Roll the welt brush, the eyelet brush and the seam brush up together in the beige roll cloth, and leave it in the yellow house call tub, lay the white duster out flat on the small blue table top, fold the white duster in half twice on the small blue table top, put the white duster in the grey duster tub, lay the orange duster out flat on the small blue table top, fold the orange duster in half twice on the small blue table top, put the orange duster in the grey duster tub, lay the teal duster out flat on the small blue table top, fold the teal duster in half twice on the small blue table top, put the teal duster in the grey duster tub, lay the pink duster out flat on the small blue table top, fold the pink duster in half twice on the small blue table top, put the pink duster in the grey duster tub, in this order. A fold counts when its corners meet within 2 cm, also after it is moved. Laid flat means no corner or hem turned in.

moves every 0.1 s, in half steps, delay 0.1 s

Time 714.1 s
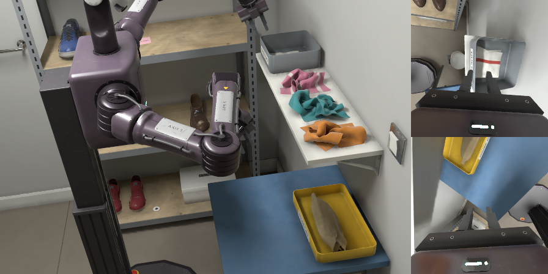C534 R516729573529594520435535432030e495664486 L539685697534594510594465507030e442630695

R534432486482474486500e505416511 L471502476494500501500e483498506
R538434486482474486500e499424510 L467504474492500501500e481506510
R540434489482474486500e495426511 L465502472492502501500e481508510
R541436491482474486500e490424513 L465504472492502501503e483506508
R545436491482474486500e486424514 L463506471492500503500
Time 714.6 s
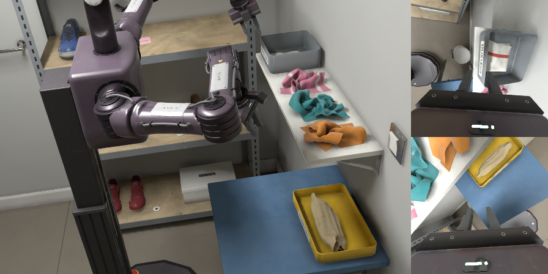C534 R526711570538592512460528413030e494641489 L531686690533594503594467508036e435632698

R549440492482474486500e482426516 L461506469490500503500
R554444490482474486500e480432518 L462508465489502505500
R557450493482474486500e480438520 L460510463487502505503
R559458495483476488500e481444526 L458512463487502505500
R561470497487478492500e489462527 L456514463485502504500
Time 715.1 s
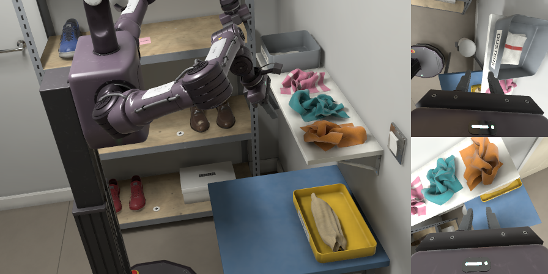C534 R542696568547588507487515402030e488622494 L520689682530595493595471510039e428637702

R563484497489482495500e501486524 L458516463483502504500
R566494500490484497500e511502527 L459526459481502506505
R572498501490484497500 L457542453479504510500
R580500503492484497500 L456558450475506511503
R582504506494486499500 L454570450471506511500
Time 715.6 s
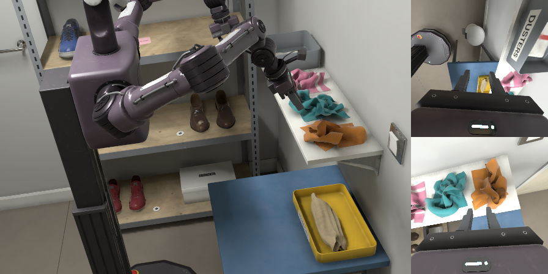C534 R561693569549587506504504400030e490622502 L509698670524594475597479512047e421646705

R580504505494490499500 L454578450469504510503
R574502505496492498500 L457578453469504510500
R568510504498496498500 L463574457469504510500
R562524503 L468570462467504506500
R554538502 L474568465465504504503
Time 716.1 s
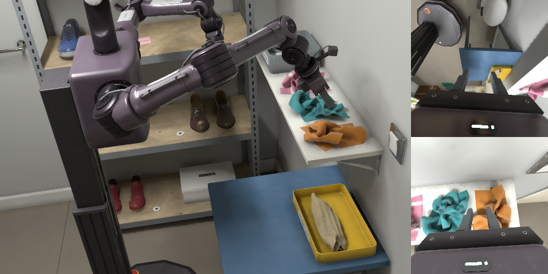C534 R583695571549587506512500401030e496628516 L498719658513584447599492512050e414657706

R550548502 L475566469463502504500
R544552501 L477560473467500504500
R532546502 L482550480473500503500
R518530500 L488530484482500502500
R506512497 L493510491
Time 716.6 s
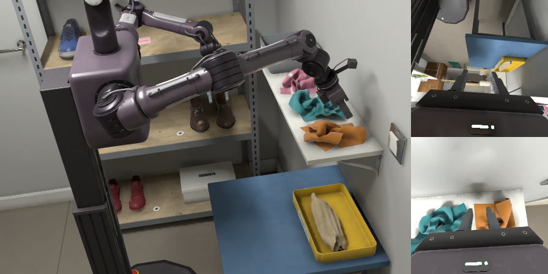C534 R596708572549587506512500401030e499638525 L493736652509565425599500512053e414659706

L496500496500500498503
hold
L498498498500500500500
L498498500
R496500498500498500500 L498498500500500500503
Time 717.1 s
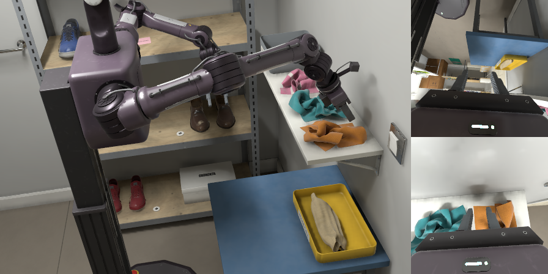C534 R596709572550587506512500401030e500639526 L493736651509564424599500512054e414659706

hold
R495498495500500500500
hold
hold
hold
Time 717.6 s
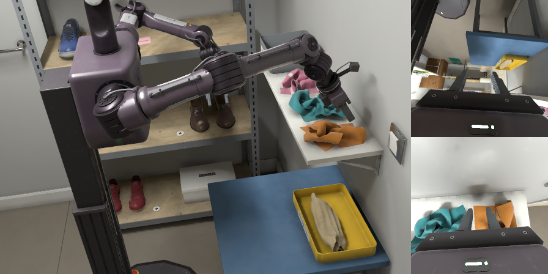C534 R596709572549587506512500401030e500638525 L493736651509564424599499512056e414659706

hold
hold
L500498498
R496500496 L502496498
hold
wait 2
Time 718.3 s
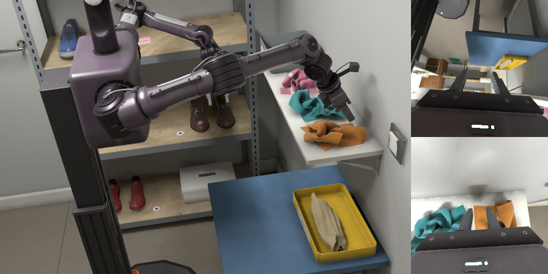C534 R596709572549587506512500401030e500639525 L493736651509564424599500512056e415659706

R498506498
R500516496
R502526496
R506530497
R506528497 L498498498
R502520496
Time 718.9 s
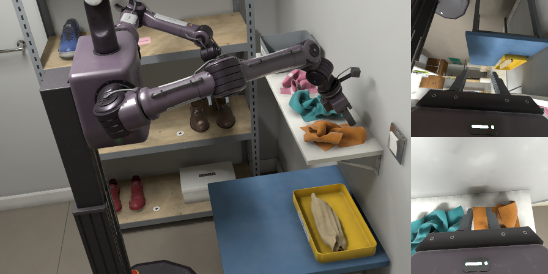C534 R598715572549587506512500401030e501643528 L493736651509564424599499512056e415659706

hold
R496500496
R496500496
hold
hold
R498502498500502498500
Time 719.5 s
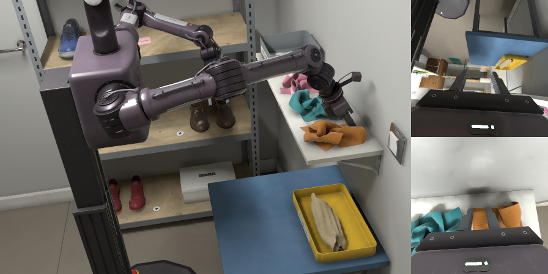C534 R599717572549587506512500401030e501644528 L493736651509564424599499512056e415659706

R498504498
hold
hold
hold
R498506498500500502493
hold
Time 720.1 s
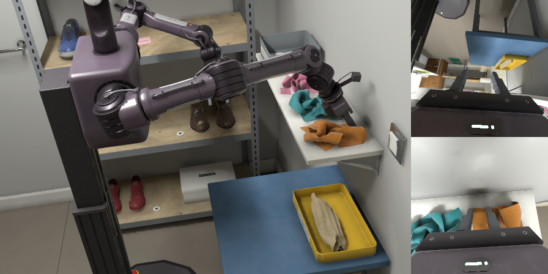C534 R599717572550586506511500401030e501644529 L493736651509564424599499512056e415659706

R496506496500500500493
hold
hold
hold
R496506498500500502494
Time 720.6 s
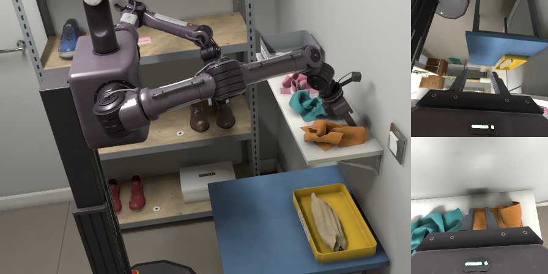C534 R599717572550586506511500401024e501644528 L493736651509564424599499512056e415659706

hold
R496506498500500500493
hold
R496506496500500500494
R496508496500500502494
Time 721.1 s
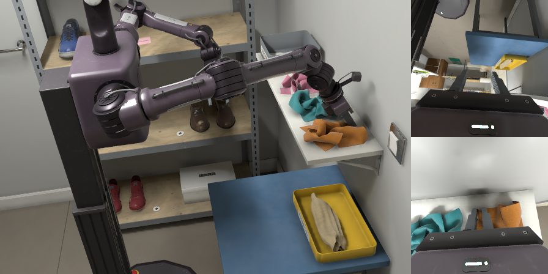C534 R599717572551586505511500401005e501644528 L493736651509564424599499512056e415659706

hold
hold
hold
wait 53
R495496495
R491482493502500500500
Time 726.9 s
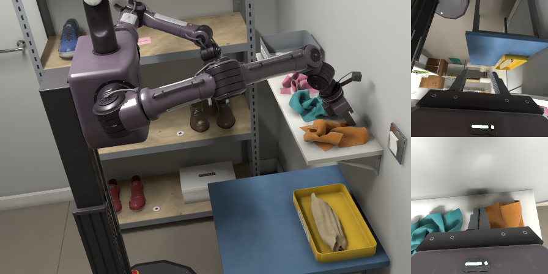C534 R599717572550587505511500401002e501644529 L493736651509564424599499512056e415659706

R489460491502500498500
R487440488
R483430488502502498500
R481428490502502496500
R479432487502502496500
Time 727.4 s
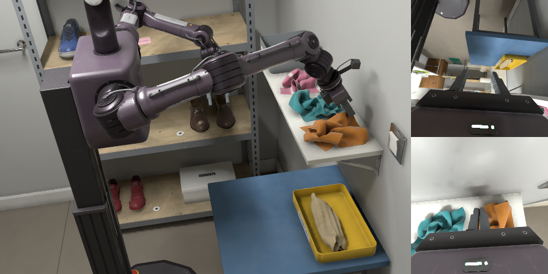C534 R596702570552585506510501401002e499635522 L493736651510564424599499512056e415659706

R479434487504504498500
R476434485506504499500
R468432484508506497500
R460428481511508495500
R454424480513508495500
